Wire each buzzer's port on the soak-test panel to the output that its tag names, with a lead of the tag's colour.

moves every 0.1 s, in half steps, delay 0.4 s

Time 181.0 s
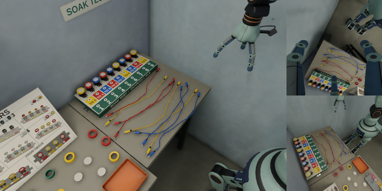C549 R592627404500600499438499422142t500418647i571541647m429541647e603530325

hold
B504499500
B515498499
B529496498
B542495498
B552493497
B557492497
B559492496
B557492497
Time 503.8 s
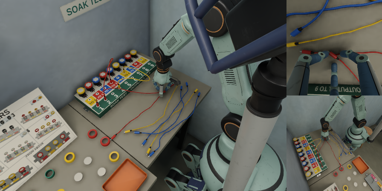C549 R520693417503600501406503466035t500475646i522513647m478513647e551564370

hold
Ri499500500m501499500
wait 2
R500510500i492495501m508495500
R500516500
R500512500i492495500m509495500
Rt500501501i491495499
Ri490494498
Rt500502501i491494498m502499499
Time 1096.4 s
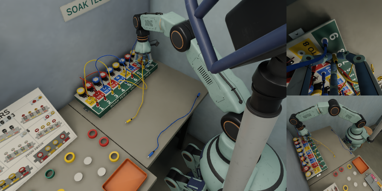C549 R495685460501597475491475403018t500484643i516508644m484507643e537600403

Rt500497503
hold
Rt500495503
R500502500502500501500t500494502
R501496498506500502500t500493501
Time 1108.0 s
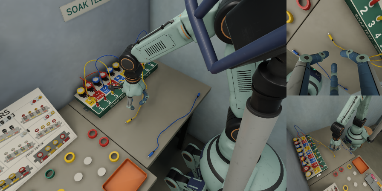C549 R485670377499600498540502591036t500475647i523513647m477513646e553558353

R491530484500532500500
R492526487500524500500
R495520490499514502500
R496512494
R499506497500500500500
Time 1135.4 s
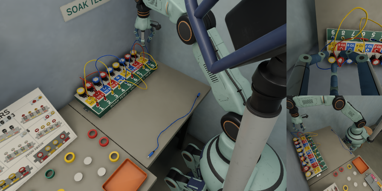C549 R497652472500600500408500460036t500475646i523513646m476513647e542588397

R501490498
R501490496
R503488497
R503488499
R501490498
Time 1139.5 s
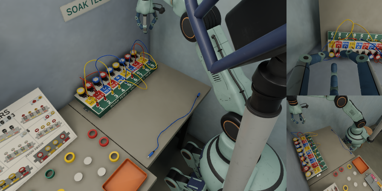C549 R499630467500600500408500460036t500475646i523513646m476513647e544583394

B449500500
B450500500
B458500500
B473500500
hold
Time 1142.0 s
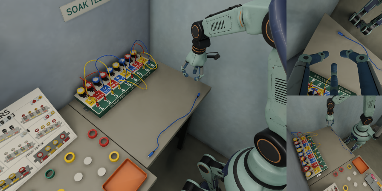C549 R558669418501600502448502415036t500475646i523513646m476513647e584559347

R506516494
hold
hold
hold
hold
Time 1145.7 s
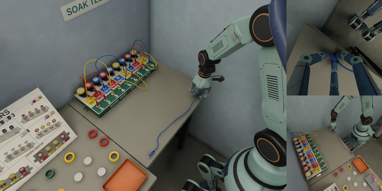C549 R568695411502600502446503416019t500475647i512507647m488507647e582564357

R501502498503500497500i499499498
R499500497511500493500
R497498497520500486500t500500502i500500501m500500501
R498496495527500482500t500501503i501500502m501500501
R496496494532500481500t500502504i500500503
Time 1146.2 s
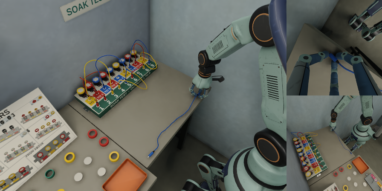C549 R568695411502600502446503416019t500475646i512507646m488507646e582564357

R496498494532500481500t500501501i500500501m502499501
R495500496532500479500t500500499i499500500
R495500496533502478500t500500497i499500499m501500500
R495500496534502480500t500500495i499500497m500500498
R497500497534500480500t500500495i498500497m498501498
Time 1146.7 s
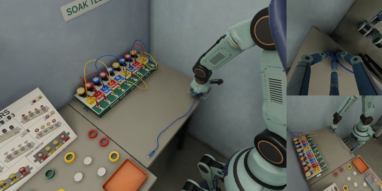C549 R568694410516596524448529419019t500476649i512507648m488507647e580562351

R497500497532500479500i498500497m497501498
R495500496532500479500t500501499m498501498
R497502497532500479500t500500503i499500500m500500499
R497502497532500481500t500500504i501500502m501500501
R497502497521500488500
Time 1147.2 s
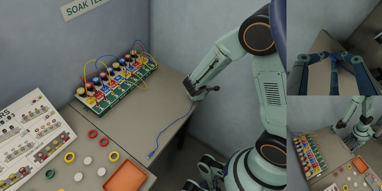C549 R568694409534579552458562434019t500475643i511507645m488507646e572564350

R499500497508500494500m502499501
R502500501
hold
R500500500
hold
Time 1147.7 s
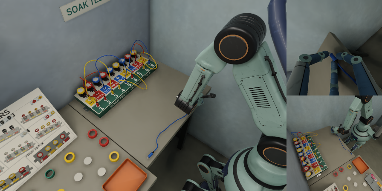C549 R567693409544558568469581451020t500475646i512507646m487508646e559572352

hold
Rt500511500
hold
hold
hold
Rt500502500
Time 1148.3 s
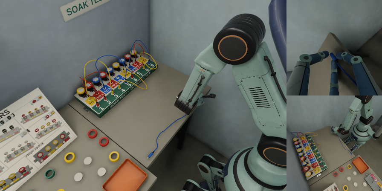C549 R567693409544558568469582451019t500475646i512507646m488507646e559573353

Rt500503500
Rm501500501
Rt500503499i499499500
hold
Rt500502498i499498500
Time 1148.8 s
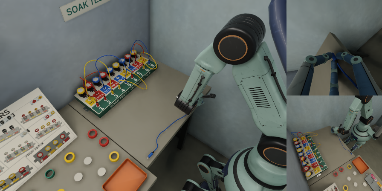C549 R567693409544558568469582451012t500486647i512507647m488507646e559573353

Rt500501498m501499498
Rt500499498i498497499m501498497
Rt500502499i495497497m506496497
Rt500511496i485492491m515491492
R500498500t500519491i477488484m523488486
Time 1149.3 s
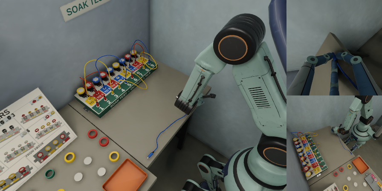C549 R567693409544558568469582451011t500488647i512507647m488507648e559573353

R500492500t500520488i474486481m525487482
R500488500
R500484500t500518489
R500478500
R500472500
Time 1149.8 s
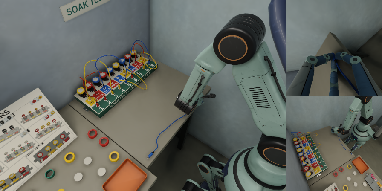C549 R567693409544558568469582451006t500489645i510505646m490505646e559573352

R501472498
R500474500
R500480500
R500488500
R500494500
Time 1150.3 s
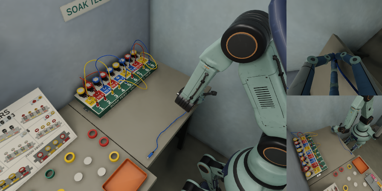C549 R567688409544558568469581451005t500491645i510505646m491505646e563569350

hold
hold
hold
B504500500
B516500500
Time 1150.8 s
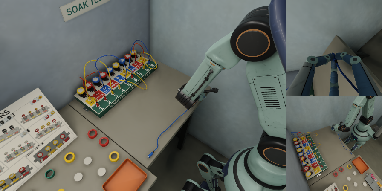C549 R567683409544558568469581451005t500491645i510505646m491505646e566566347

B532500500
B545500500
B551500500
B550500499
B541500499
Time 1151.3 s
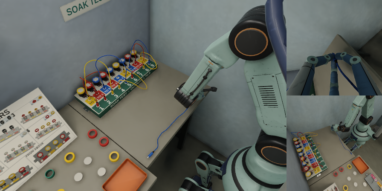C549 R564683411544558569469582451005t500491645i510505646m491505646e564566349

B527500500
Rm525488483 B511500500
hold
hold
hold
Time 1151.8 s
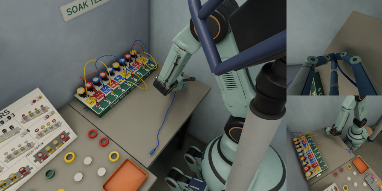C549 R544684428545558568469581451005t500491645i510505646m491505646e545566365

hold
hold
hold
R496498501490496503500
R490494503481494506500
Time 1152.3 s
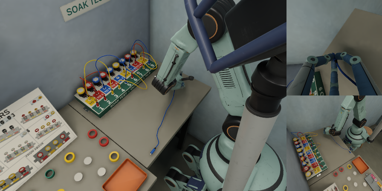C549 R544683428544558568469581451005t500491645i510505646m491505646e543566366

R486490504474492508500
R477488505470488509500
R466484507465488509500
R459480509464488511500
R452478509464488511500
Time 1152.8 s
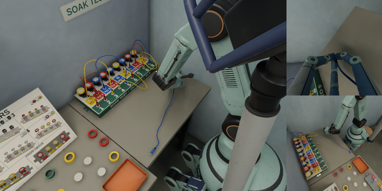C549 R543683429541565564468576443005t500491645i510505646m491505646e546564365

R448478510467488510500
R446478509467486510500
R446478511464486511500i474487480
R447480512464488511500
R446480511464488511500
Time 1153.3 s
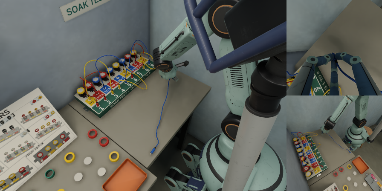C549 R532678430528586543470550419005t500491645i510505646m491505646e554559361

R443484512464486511500
R444488517466486512500
R446498522466488512500
R449506527464488511500i475486482m525485481
R453514532466488512500
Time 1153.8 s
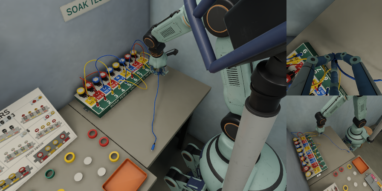C549 R516673432515598516476519405005t500491645i510505646m491505646e553561366

R456520536466488512500
R457520538471490509500
R457518538478492507500
R459512534488496504500
R462508529
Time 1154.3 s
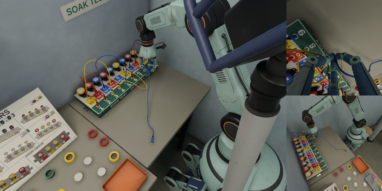C549 R502674438504599485487485402005t500490645i510505646m491505646e545573381

R468504525
R476502521
R482502515
R489502509
hold
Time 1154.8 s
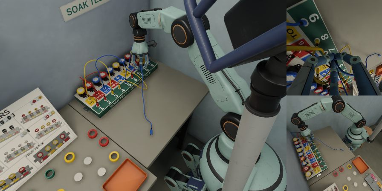C549 R491678447501596471493471405005t500490645i510505646m491505646e537590396

hold
hold
hold
hold
R498504499
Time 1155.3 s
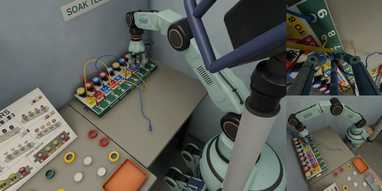C549 R487678450501596471493471404005t500490645i510505646m491505646e535596399

R499510497
R499516497
R499518497
R499518497
R500518500
R500518500
R500516500
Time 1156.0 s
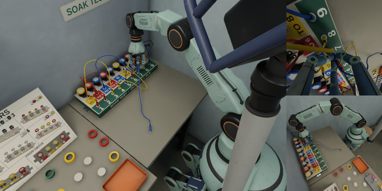C549 R487680450501596471493472404005t500490645i510505646m491505646e534596399

R500518500
R500522500
R502522501
R500522500
R500520500
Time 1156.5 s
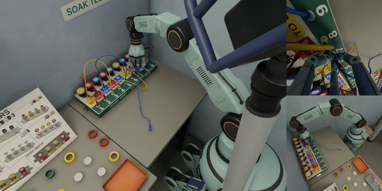C549 R487683449501596472493472404005t500491645i510505646m491505646e534597399

hold
hold
hold
R500512500
R501506498
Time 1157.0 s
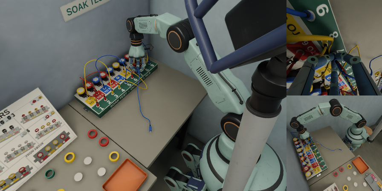C549 R487685450501596472493472404004t500491644i510506646m491506646e534598400

R499502497500500500500
R498498499
R500498500
R500498500
hold
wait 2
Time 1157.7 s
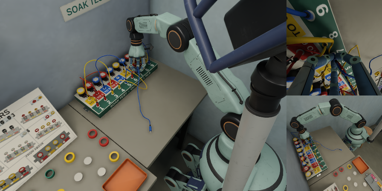C549 R487684450501596472493472404005t500491645i510505646m491505646e534597399

Rt500501497i492496494m509495493
Rt500493498i506503499m494503499
Rt500493498
Rt500492498i505504499m495504499
R500500500t500489501i506505500m495504499
Rt500489503i507505501m492506501
Rt500492504i505504502m491506503
hold
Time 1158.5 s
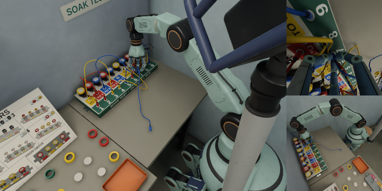C549 R487684449501596472493472404012t500486643i514506645m488506644e534597399

hold
hold
hold
R500490500508500501500
R501476498518500502500
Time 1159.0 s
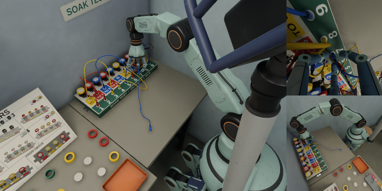C549 R487684449501596472493472404032t500477645i521512646m479512646e534597399

R501456496525500500500
R501444496530500500500
R499448497529500502500
R499466497523500501500
R500482500513500500500
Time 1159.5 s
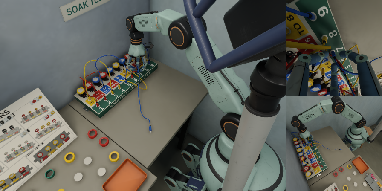C549 R487681449500598480493480402035t500474646i521512646m477513646e535592396

hold
hold
hold
hold
R500496500
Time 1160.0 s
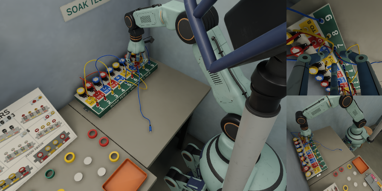C549 R487671449500600500493500400035t500474646i521512646m477513646e539579385

R500490500
R500488500
R500490500
R500490500
R500488500
R500488500
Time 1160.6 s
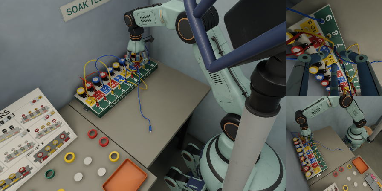C549 R487670450500600500493500400035t500474646i521512646m477513646e539579385

R500488500
R500490500
R500490500
R500490500
R500488500
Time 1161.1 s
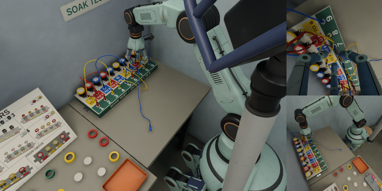C549 R487667450500600500493500400035t500474646i521512646m477513646e539578385

R500488500
R500490500
R500490500
R500488500
R500488500
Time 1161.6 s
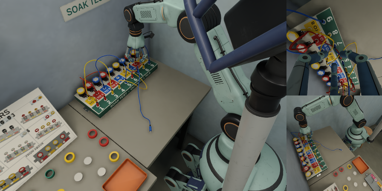C549 R487663450500600500493500400035t500474646i521512646m477513646e540577384

R500490500
R500490500
R500488500
R500488500
R500488500
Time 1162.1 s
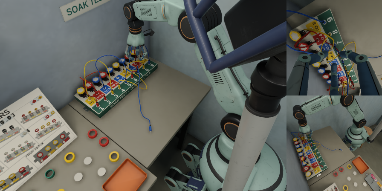C549 R487660450500600500493500400035t500474646i521512646m477513646e540577384

R500490500
R500490500
R500488500
R500488500
R500490500
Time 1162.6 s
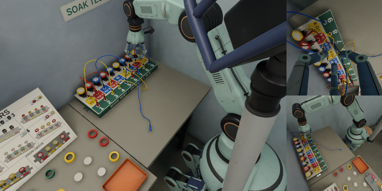C549 R487657450500600500493500400035t500474646i521512646m477513646e540576383

R500490500
R500488500
R501490498
R500490500
R500490500
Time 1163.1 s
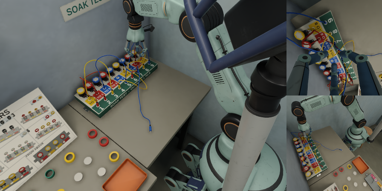C549 R487654450500600500493500400035t500474646i521512646m477513646e541576383

R500490500
R500488500
R500488500
R500490500
R500490500
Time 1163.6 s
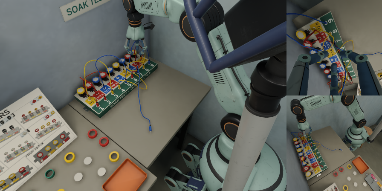C549 R487651450500600500493500400035t500474646i521512646m477513646e541575382

R500488500
R500488500
R500488500
R500490500
R500490500
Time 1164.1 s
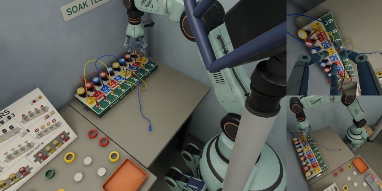C549 R487648450500600500493500400035t500474646i521512646m477513646e541575382

R500488500
R500488500
hold
hold
hold
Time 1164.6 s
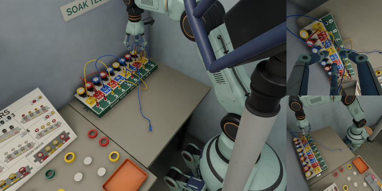C549 R487645450500600500493500400035t500474646i521512646m477513646e542575382

R505496491
R512488479
R522478461500506500500
R528476444500514500500
R530478426498522499500
R529484410498526499500
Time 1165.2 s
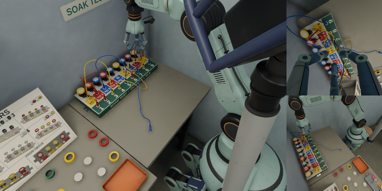C549 R487644449500600500493500400035t500474646i521512646m477513646e542574381

R523494402498528499500
R517504400498526499500
R512514403498526499500
R508520403498528499500
R506522403498528499500
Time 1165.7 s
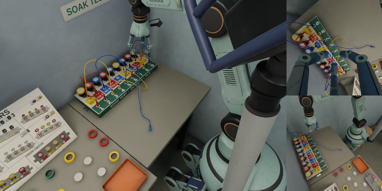C549 R494639432500600500479500402035t500474646i521512646m477513646e551562367

R505524405496526499500
R505528405496526499500
R503536410498526499500
R502548414497528501500
R502558420497528501500
